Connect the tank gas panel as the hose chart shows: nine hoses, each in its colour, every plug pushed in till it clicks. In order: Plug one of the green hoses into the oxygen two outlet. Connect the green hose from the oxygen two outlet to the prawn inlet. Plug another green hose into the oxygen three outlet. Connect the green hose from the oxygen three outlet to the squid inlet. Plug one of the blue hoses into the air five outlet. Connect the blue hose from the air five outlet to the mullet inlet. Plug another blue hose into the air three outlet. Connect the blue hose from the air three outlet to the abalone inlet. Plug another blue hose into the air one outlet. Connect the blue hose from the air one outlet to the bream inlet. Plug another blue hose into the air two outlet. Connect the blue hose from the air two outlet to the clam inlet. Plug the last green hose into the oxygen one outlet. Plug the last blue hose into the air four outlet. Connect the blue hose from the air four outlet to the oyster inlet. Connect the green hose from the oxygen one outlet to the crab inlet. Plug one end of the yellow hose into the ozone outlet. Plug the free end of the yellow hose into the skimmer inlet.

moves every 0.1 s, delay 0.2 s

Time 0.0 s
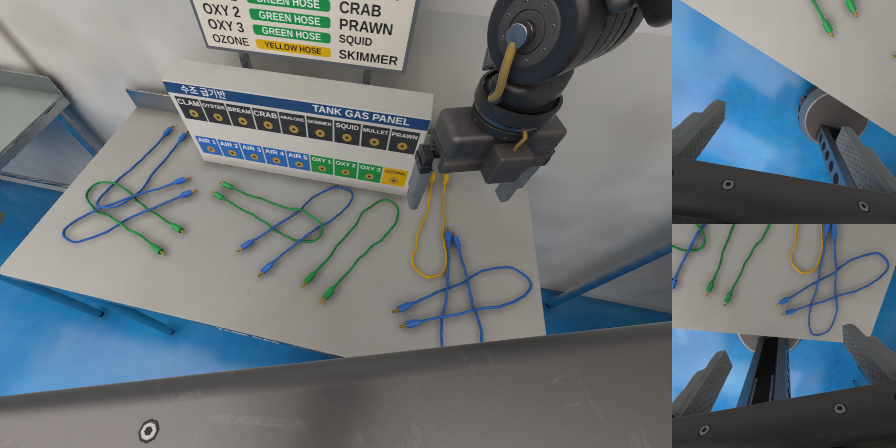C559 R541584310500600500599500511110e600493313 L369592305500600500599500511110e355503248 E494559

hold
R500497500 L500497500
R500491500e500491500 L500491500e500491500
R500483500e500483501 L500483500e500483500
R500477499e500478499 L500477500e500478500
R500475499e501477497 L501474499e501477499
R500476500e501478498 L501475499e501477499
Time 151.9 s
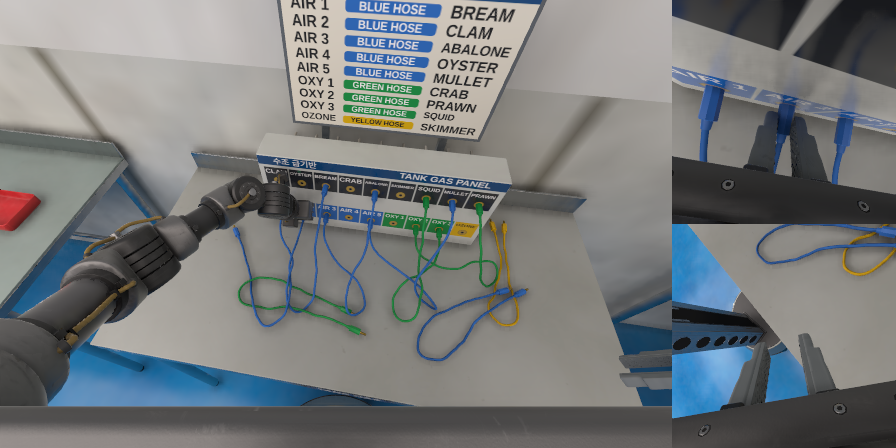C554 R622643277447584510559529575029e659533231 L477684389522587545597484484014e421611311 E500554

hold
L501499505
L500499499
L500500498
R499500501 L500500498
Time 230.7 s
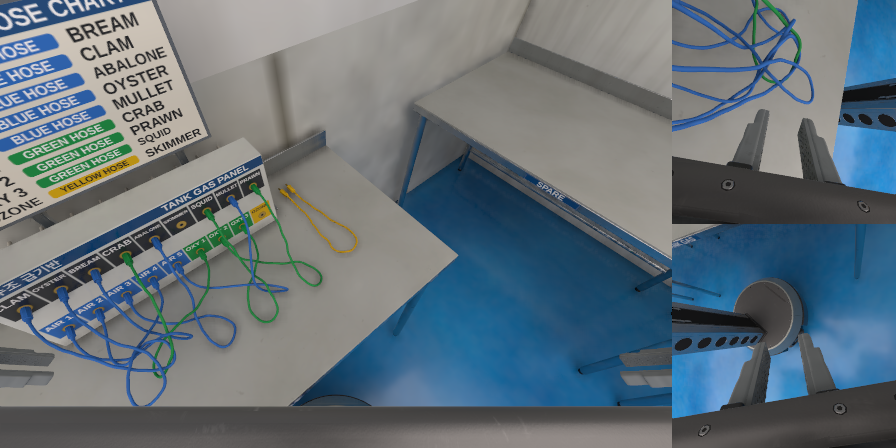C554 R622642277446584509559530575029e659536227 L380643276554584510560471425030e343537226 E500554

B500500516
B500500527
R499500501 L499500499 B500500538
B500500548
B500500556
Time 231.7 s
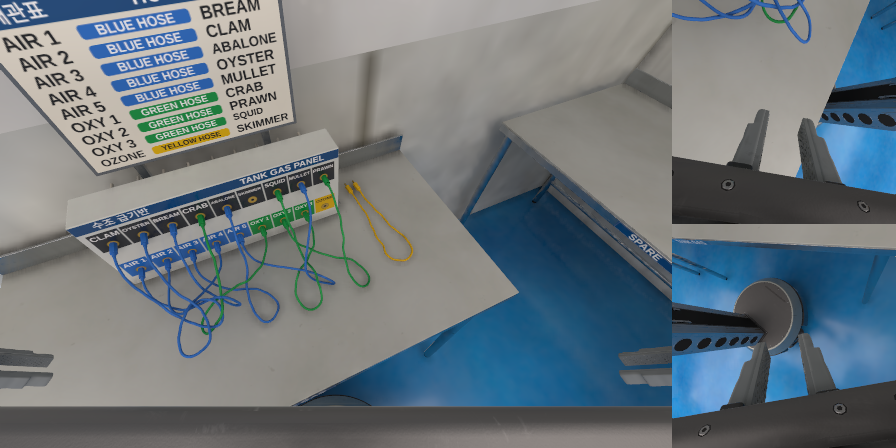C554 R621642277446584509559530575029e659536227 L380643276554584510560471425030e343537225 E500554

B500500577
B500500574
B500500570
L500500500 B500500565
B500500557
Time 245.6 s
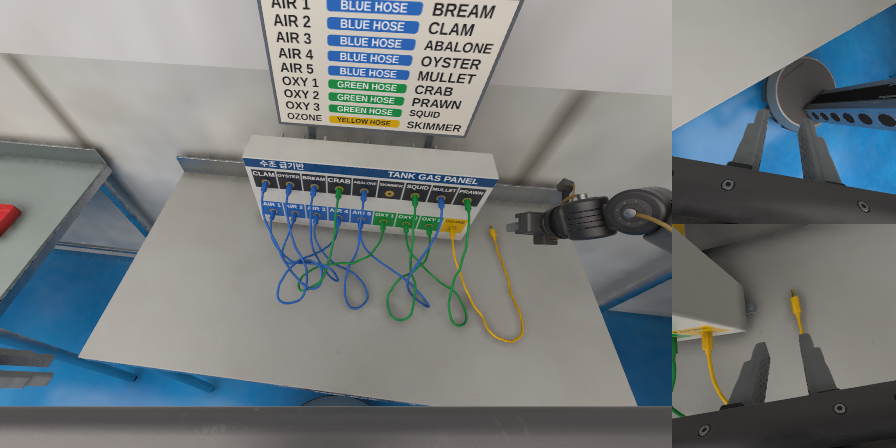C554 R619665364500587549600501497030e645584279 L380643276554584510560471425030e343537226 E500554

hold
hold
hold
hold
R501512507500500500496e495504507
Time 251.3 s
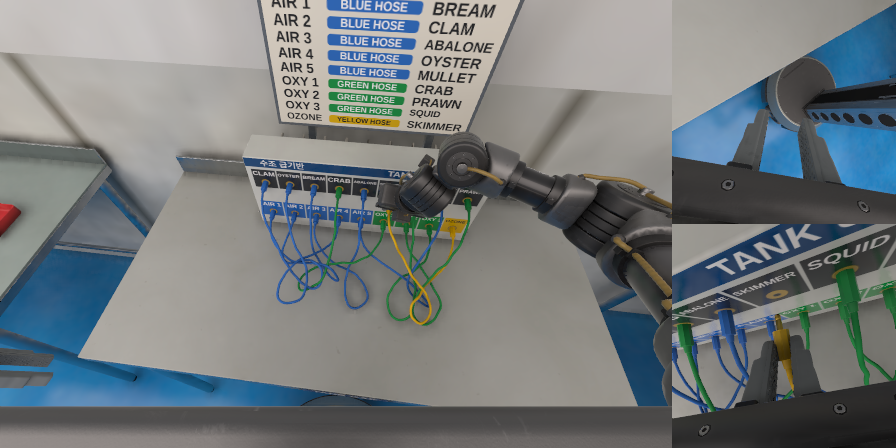C554 R533651370486585550597523489014e603591316 L380643276554584510560471425030e343537225 E500554

hold
hold
hold
hold
R501503502
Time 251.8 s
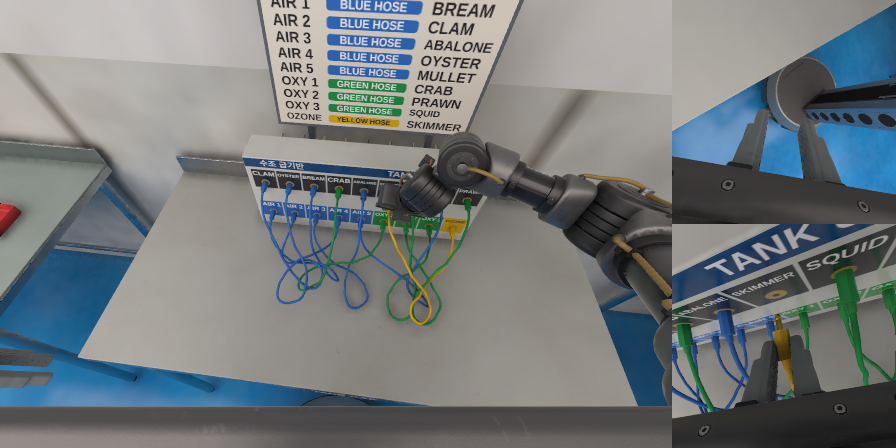C554 R533651370486585550597523489014e602591316 L380643276554584510560471425030e343537226 E500554

R501506505
R501505506
R500503506
R501501507
R501500508
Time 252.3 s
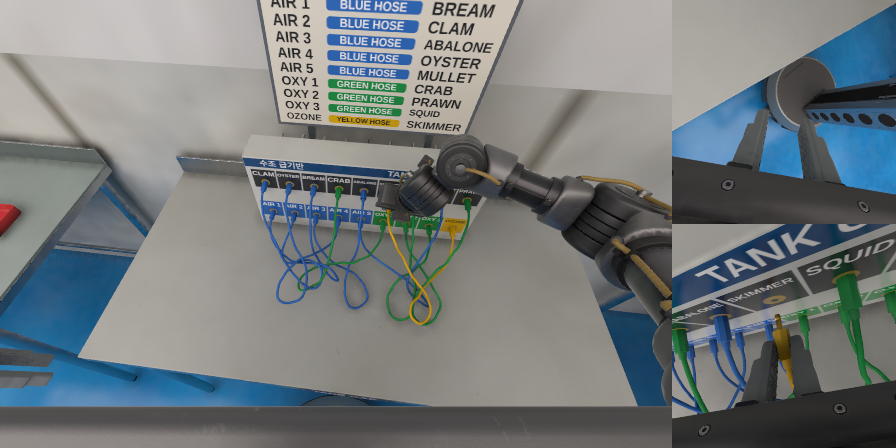C554 R534653373486585550597523489014e602592316 L380643276554584510560471425030e343537225 E500554

R501499509
R501500509
R501500509
R501499510
R502499513
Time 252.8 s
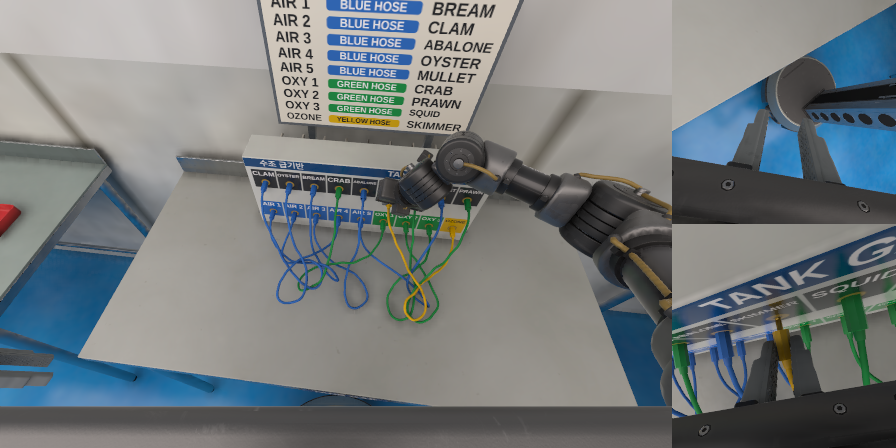C554 R534653377486585550597523489014e601592317 L380643276554584510560471425030e343537226 E500554

R502500515
R502499515
R502499518
hold
R501501513503501501500
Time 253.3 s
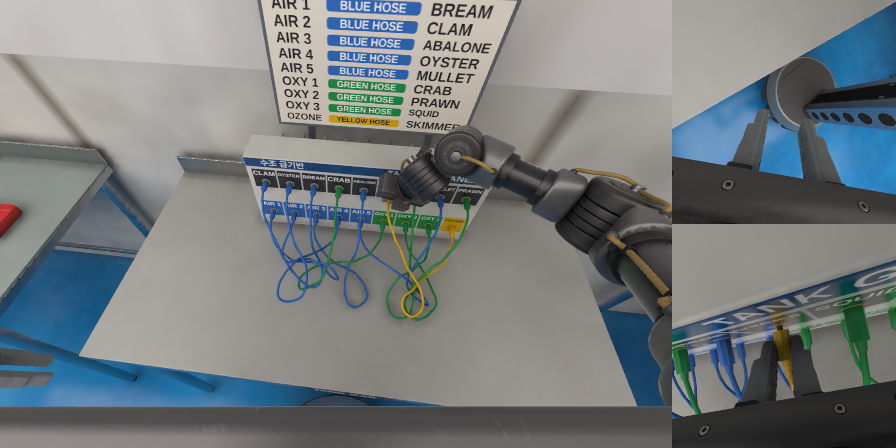C554 R534653381486586549597522489014e600591320 L380643277554584510560471425030e343537227 E500554

hold
hold
R500500505
R499500500
R499500499
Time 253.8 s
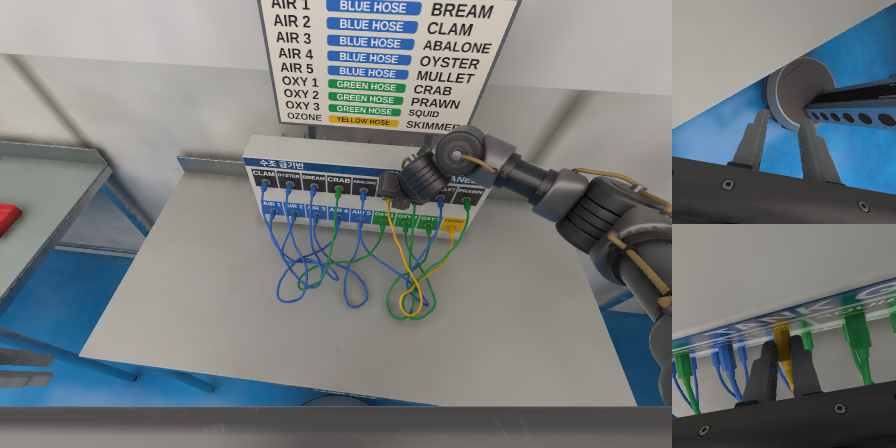C554 R535653381485586550597523489014e600591318 L380643276554584510560471425030e343537227 E500554

R500500499
R500500499 L500500499
hold
R500500499500500500516
hold
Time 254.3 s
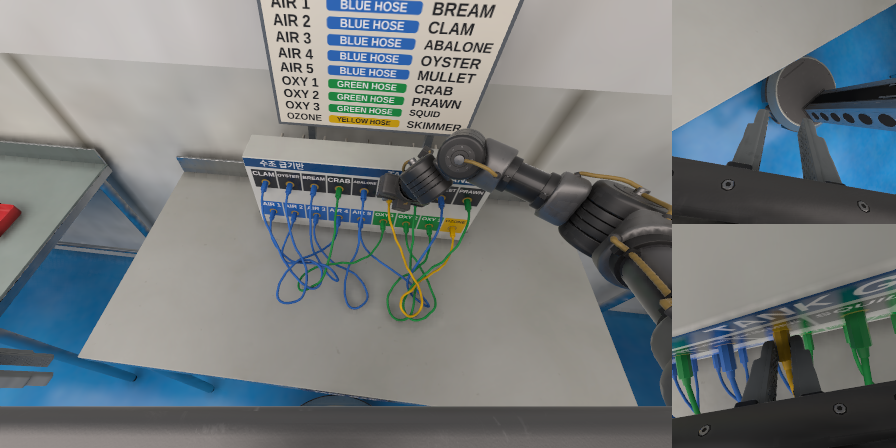C554 R535653380485585551597523489014e601592317 L380643276554584510560471425030e343537226 E500554

hold
R500500499
R501498498
R505487494503499501500e512493497
R512475488506497502500
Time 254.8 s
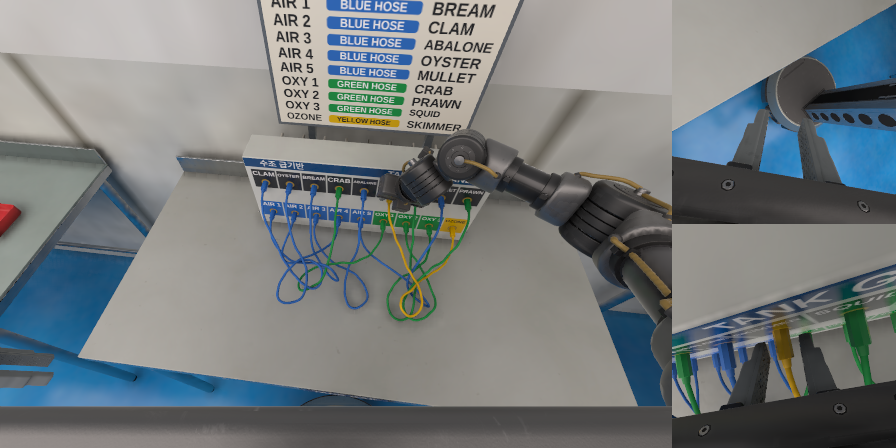C554 R535652379485585551597523489030e601592317 L380643276554584510560471425030e343537226 E500554

R523469478511493504500
R533469468515488506500
R539477459512484505500
R541488454506481501500
R539497453503479498500 L500499499
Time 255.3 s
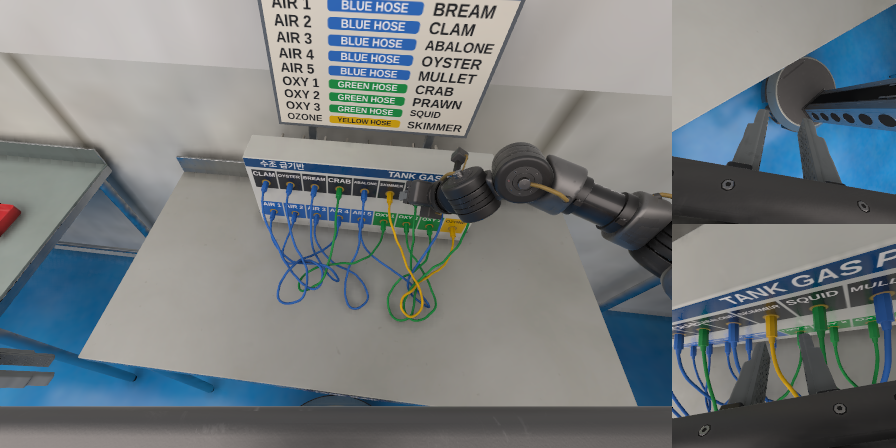C554 R548639365470573562595530510030e629589299 L380643276554584510560471425030e343537226 E500554

R538502452501479497500
R538504450499479496500
R539505450499479496540
R541505449499481497500
R543505449498483497500 L501500501
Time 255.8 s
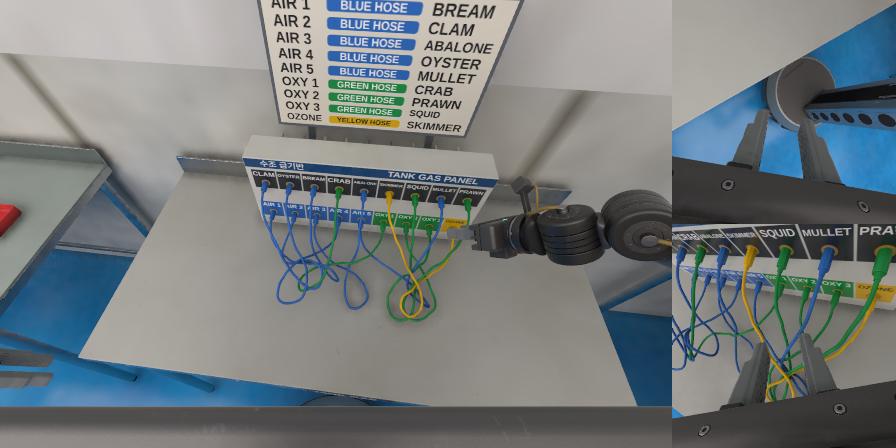C554 R569639339453574548586524545030e652577269 L380643276554584510560471425030e343537226 E500554

R542505449497484497500
R541504449497485498500
R541504451496488498500 L499500500
R541504452496490498500
R541504451495491498500 L500500499
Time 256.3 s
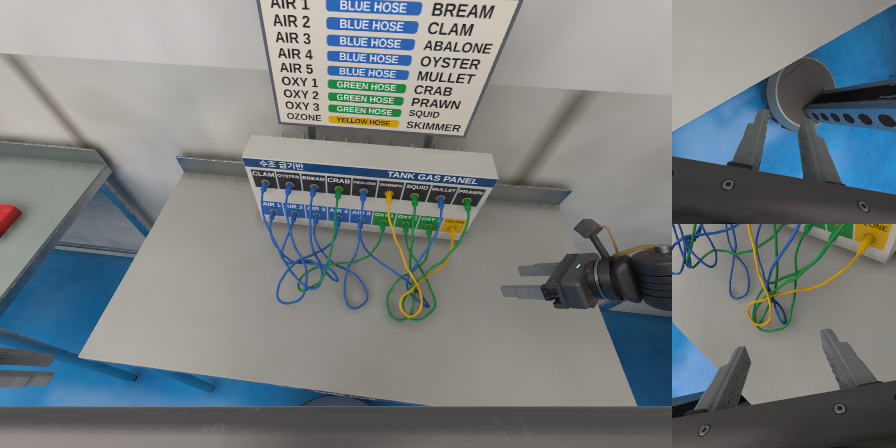C554 R592641311446579530571523566070e660556245 L380643276554584510560471425030e343537226 E500554

R542504451494492498500e499470473
R542504451494493498500
R539504454494494498500 L500500501
R534503460495495498500 L500500500
R525502471496496499500 L500500500
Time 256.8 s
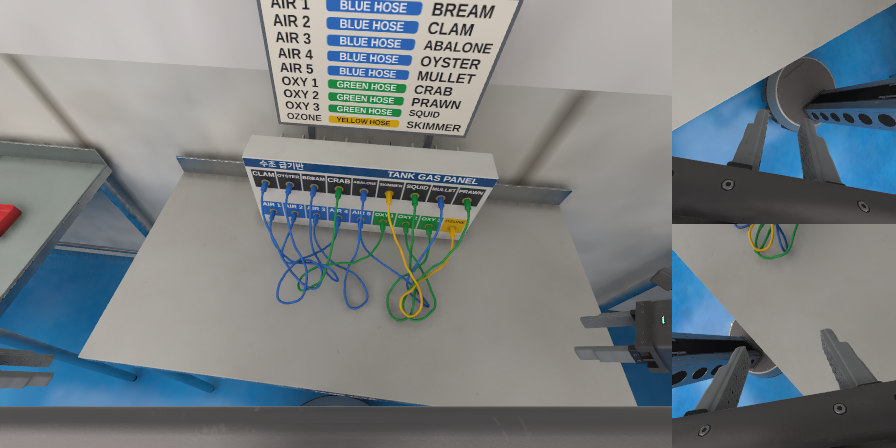C554 R614643285446583515562528574070e660539231 L380643276554584510560471425030e343537226 E500554

R513502484
R504501496499499500500
hold
hold
R500500500
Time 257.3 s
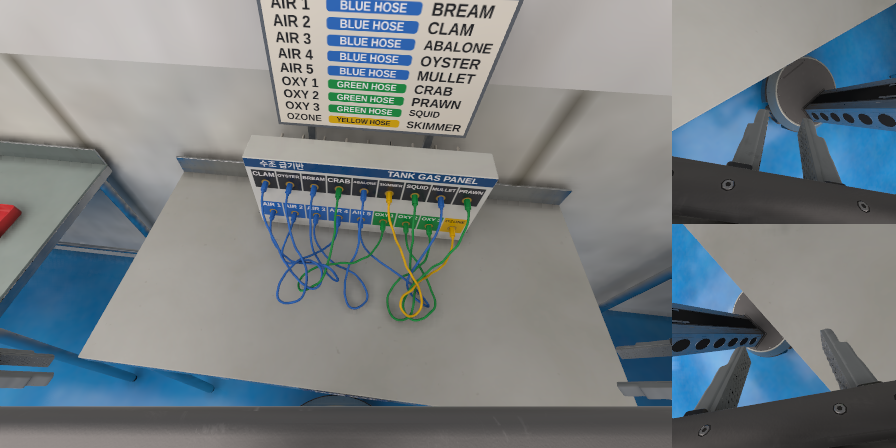C554 R621644277446583510559530575070e659535229 L380643276554584510560471425030e343537226 E500554

hold
hold
hold
hold
hold
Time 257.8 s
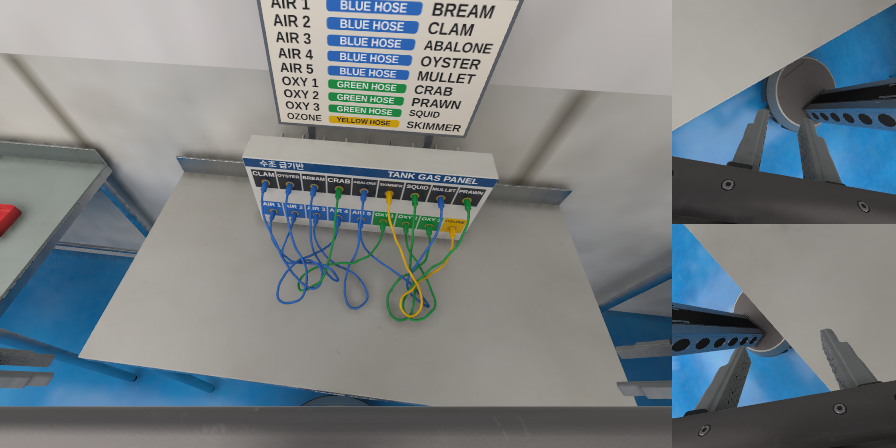C554 R621644277446584509559530575070e659535229 L380643276554584510560471425030e343537226 E500554

hold
hold
hold
hold
hold
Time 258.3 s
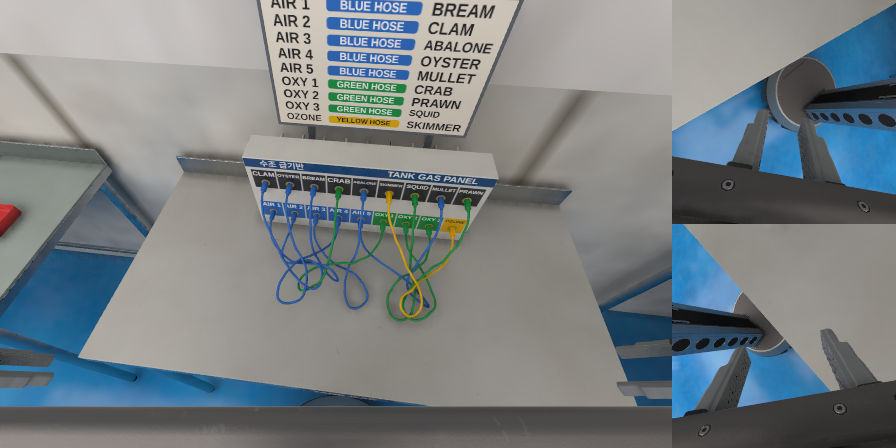C554 R621644277446584509559530575070e659535229 L380643276554584510560471425030e343537226 E500554

done
